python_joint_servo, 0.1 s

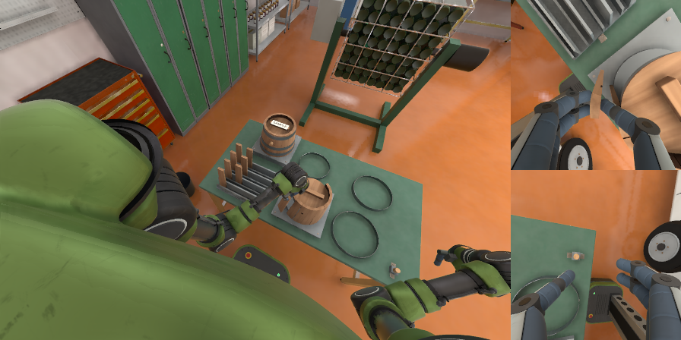R joints 43 13 99 14 -92 120, 428 -576 264, -23 -26 -94, -93 -24 30, 59, tips 0 -39 145, 12 37 146, -12 37 146. L joints -24 1 106 8 -81 163, 448 47 211, -16 15 -98, 72 -65 -22, 8, tips 0 13 144, 12 -13 146, -12 -12 146. Torso joints 784. Base. Camera 92 31 1004, 44 25 -86, 50 -87 0
right.servo_j([0.754, 0.235, 1.726, 0.252, -1.602, 2.095])
right.gripper.move(0.059)
right.move_thumb(0.000, -0.039, 0.145)
right.move_index(0.012, 0.037, 0.146)
right.move_middle(-0.012, 0.037, 0.146)
left.servo_j([-0.425, 0.023, 1.842, 0.140, -1.405, 2.840])
left.gripper.move(0.008)
left.move_thumb(0.000, 0.013, 0.144)
left.move_index(0.012, -0.013, 0.146)
left.move_middle(-0.012, -0.012, 0.146)
torso.move(0.784)
base.move(0.000, 0.000, 0.000)

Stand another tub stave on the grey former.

right.servo_j([0.754, 0.234, 1.729, 0.252, -1.604, 2.096])
right.move_index(0.012, 0.038, 0.146)
right.move_middle(-0.012, 0.038, 0.146)
left.servo_j([-0.442, 0.061, 1.775, 0.144, -1.368, 2.836])
left.gripper.move(0.000)
left.move_thumb(0.000, 0.003, 0.140)
left.move_index(0.012, -0.004, 0.143)
left.move_middle(-0.012, -0.003, 0.142)
